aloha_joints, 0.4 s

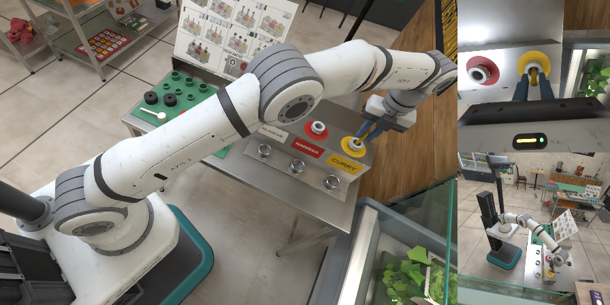R joints 24 54 49 0 77 -43, 712 -295 192, 0 0 -100, 33 -94 0, 19. Torso joints 445. Base. Camera 124 -259 687, 41 32 -85, 72 -69 9
[0.423, 0.943, 0.849, -0.004, 1.349, -0.756, 0.17, 0.445, 0.000, 0.000, 0.000]

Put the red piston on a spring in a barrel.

[0.423, 0.935, 0.818, -0.005, 1.388, -0.756, 0.20, 0.445, 0.000, 0.000, 0.000]
